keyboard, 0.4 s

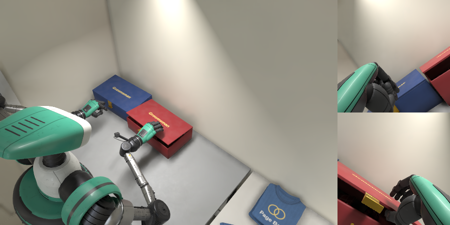R -82 1072 886, 49 69 53, 47 -72 51, 30, tips 15 24 125, 21 69 125, 4 69 125, -12 70 121, -28 72 110. L -364 1048 1018, 48 70 53, -49 72 -50, 0, tips 21 -44 80, 18 -47 124, 6 -43 74, -10 -40 66, -22 -39 60. Base. Camera 1205, -1 73 69, 100 1 0

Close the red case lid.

R> a2 f5 s2 x1 thumb 1 0 -1
